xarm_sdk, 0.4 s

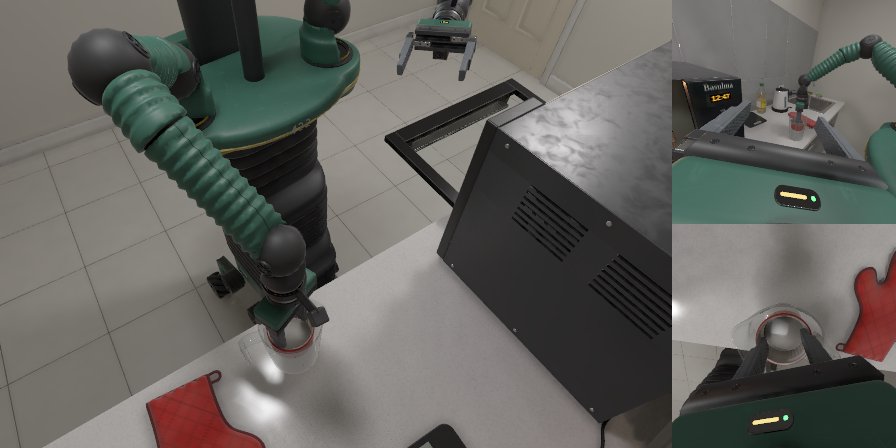R 530 -274 123, -1 -1 -100, 28 -96 0, 55. L 379 204 398, 51 -86 -7, -85 -50 -13, 110. Camera 823 -428 871, -45 40 -80, 64 76 2
right.set_servo_cartesian([530.5, -273.7, 123.2, 179.8, 0.5, 16.5])
right.set_gripper_position(424)
left.set_servo_cartesian([378.7, 204.2, 397.6, -118.4, -81.4, -120.9])
left.set_gripper_position(850)

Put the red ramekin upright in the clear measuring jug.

right.set_servo_cartesian([530.0, -273.8, 65.2, 179.7, 0.3, 16.4])
right.set_gripper_position(509)
left.set_servo_cartesian([378.1, 204.3, 397.8, -117.7, -81.4, -121.7])
